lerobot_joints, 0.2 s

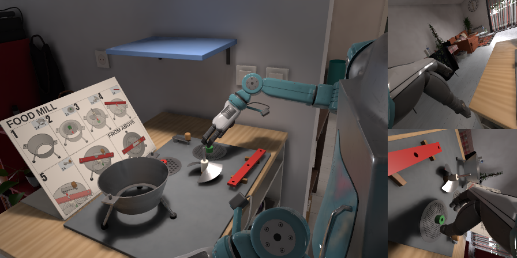R joints -8 55 18 101 83 -61 -83, 434 -466 66, 45 -23 -86, 40 91 -3, 54, tips 15 12 125, 21 81 126, 4 81 125. L joints 4 15 -42 144 140 101 -110, 373 155 115, 42 -11 -90, -74 -61 -27, 96, tips 15 12 123, 21 -106 124, 4 -106 125. Torso joints 378. Base. Camera 214 429 550, 28 -86 -43, -96 -28 -6
{"right_j1.pos": -8.0, "right_j2.pos": 55.5, "right_j3.pos": 17.7, "right_j4.pos": 100.7, "right_j5.pos": 83.0, "right_j6.pos": -60.7, "right_j7.pos": -82.8, "right_grip.pos": 56, "right_thumb_x.pos": 15.0, "right_thumb_y.pos": 12.5, "right_thumb_z.pos": 124.5, "right_index_x.pos": 21.1, "right_index_y.pos": 81.3, "right_index_z.pos": 125.7, "right_middle_x.pos": 4.2, "right_middle_y.pos": 81.5, "right_middle_z.pos": 125.4, "left_j1.pos": 3.5, "left_j2.pos": 14.5, "left_j3.pos": -41.9, "left_j4.pos": 144.0, "left_j5.pos": 140.3, "left_j6.pos": 101.2, "left_j7.pos": -110.3, "left_grip.pos": 100, "left_thumb_x.pos": 15.1, "left_thumb_y.pos": 11.9, "left_thumb_z.pos": 123.1, "left_index_x.pos": 21.2, "left_index_y.pos": -105.6, "left_index_z.pos": 124.3, "left_middle_x.pos": 4.1, "left_middle_y.pos": -106.1, "left_middle_z.pos": 125.3, "t1.pos": 377.6, "forward.pos": 0.0, "left.pos": 0.0, "turn_left.pos": 0.0}

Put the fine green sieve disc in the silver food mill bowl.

{"right_j1.pos": -1.3, "right_j2.pos": 56.0, "right_j3.pos": 11.7, "right_j4.pos": 93.2, "right_j5.pos": 86.1, "right_j6.pos": -63.2, "right_j7.pos": -85.2, "right_grip.pos": 49, "right_thumb_x.pos": 15.0, "right_thumb_y.pos": 17.5, "right_thumb_z.pos": 124.5, "right_index_x.pos": 21.1, "right_index_y.pos": 76.3, "right_index_z.pos": 125.7, "right_middle_x.pos": 4.2, "right_middle_y.pos": 76.5, "right_middle_z.pos": 125.4, "left_j1.pos": 3.5, "left_j2.pos": 14.5, "left_j3.pos": -41.9, "left_j4.pos": 143.8, "left_j5.pos": 140.4, "left_j6.pos": 101.1, "left_j7.pos": -110.3, "left_grip.pos": 100, "left_thumb_x.pos": 15.1, "left_thumb_y.pos": 11.9, "left_thumb_z.pos": 123.1, "left_index_x.pos": 21.2, "left_index_y.pos": -105.6, "left_index_z.pos": 124.3, "left_middle_x.pos": 4.1, "left_middle_y.pos": -106.1, "left_middle_z.pos": 125.3, "t1.pos": 377.6, "forward.pos": -0.1, "left.pos": 0.2, "turn_left.pos": 0.0}
